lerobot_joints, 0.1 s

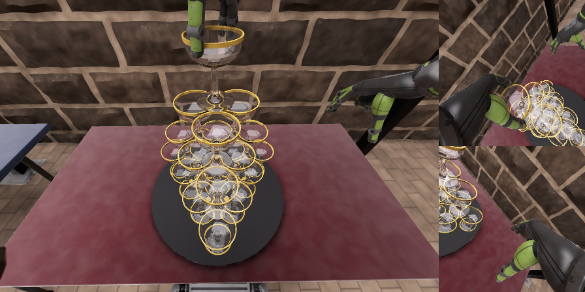R joints 91 80 -63 117 92 -79 18, 421 -323 276, -1 0 -100, 94 35 0, 96, tips 15 -12 123, 24 106 124, 6 106 125, -10 41 66, -21 39 60. L joints 126 22 -68 95 98 -98 54, 385 7 469, 0 0 -100, -91 42 0, 81, tips 16 2 125, 23 -94 126, 6 -95 126, -10 -43 56, -22 -42 51. Torso joints 297. Base. Head 0 48. Camera 100 -2 545, 67 0 -74, 0 -100 0
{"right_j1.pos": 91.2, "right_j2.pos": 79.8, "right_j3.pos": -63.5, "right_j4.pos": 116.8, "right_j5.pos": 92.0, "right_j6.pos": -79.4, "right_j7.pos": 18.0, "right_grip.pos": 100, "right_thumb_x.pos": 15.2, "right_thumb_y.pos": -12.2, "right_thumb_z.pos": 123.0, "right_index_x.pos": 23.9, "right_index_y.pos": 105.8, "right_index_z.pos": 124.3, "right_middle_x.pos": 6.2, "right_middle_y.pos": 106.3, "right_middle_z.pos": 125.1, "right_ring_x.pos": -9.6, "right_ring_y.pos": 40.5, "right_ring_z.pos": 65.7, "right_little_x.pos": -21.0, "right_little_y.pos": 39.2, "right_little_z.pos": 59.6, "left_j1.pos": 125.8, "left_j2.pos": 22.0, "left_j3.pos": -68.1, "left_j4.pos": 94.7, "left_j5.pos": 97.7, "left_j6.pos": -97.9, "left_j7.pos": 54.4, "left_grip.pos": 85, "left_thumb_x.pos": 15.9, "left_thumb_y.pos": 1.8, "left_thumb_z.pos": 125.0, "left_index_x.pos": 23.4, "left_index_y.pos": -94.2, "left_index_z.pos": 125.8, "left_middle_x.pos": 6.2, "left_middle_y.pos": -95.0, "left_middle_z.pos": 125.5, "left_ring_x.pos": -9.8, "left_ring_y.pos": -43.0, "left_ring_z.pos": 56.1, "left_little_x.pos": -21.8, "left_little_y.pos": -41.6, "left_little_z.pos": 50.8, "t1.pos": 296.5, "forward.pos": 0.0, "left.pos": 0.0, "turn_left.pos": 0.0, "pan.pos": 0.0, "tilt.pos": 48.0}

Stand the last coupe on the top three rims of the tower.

{"right_j1.pos": 91.2, "right_j2.pos": 79.8, "right_j3.pos": -63.5, "right_j4.pos": 116.8, "right_j5.pos": 92.1, "right_j6.pos": -79.3, "right_j7.pos": 18.0, "right_grip.pos": 100, "right_thumb_x.pos": 15.1, "right_thumb_y.pos": -12.2, "right_thumb_z.pos": 123.3, "right_index_x.pos": 24.0, "right_index_y.pos": 105.1, "right_index_z.pos": 124.4, "right_middle_x.pos": 6.1, "right_middle_y.pos": 106.4, "right_middle_z.pos": 125.0, "right_ring_x.pos": -9.6, "right_ring_y.pos": 40.5, "right_ring_z.pos": 65.5, "right_little_x.pos": -20.7, "right_little_y.pos": 39.2, "right_little_z.pos": 59.6, "left_j1.pos": 125.3, "left_j2.pos": 22.0, "left_j3.pos": -68.3, "left_j4.pos": 95.0, "left_j5.pos": 97.2, "left_j6.pos": -97.5, "left_j7.pos": 54.5, "left_grip.pos": 70, "left_thumb_x.pos": 15.4, "left_thumb_y.pos": -11.1, "left_thumb_z.pos": 126.7, "left_index_x.pos": 22.9, "left_index_y.pos": -87.3, "left_index_z.pos": 126.7, "left_middle_x.pos": 6.1, "left_middle_y.pos": -88.6, "left_middle_z.pos": 124.7, "left_ring_x.pos": -9.9, "left_ring_y.pos": -43.3, "left_ring_z.pos": 56.0, "left_little_x.pos": -21.4, "left_little_y.pos": -41.7, "left_little_z.pos": 50.7, "t1.pos": 296.6, "forward.pos": -0.1, "left.pos": 0.0, "turn_left.pos": 0.0, "pan.pos": -0.1, "tilt.pos": 48.2}
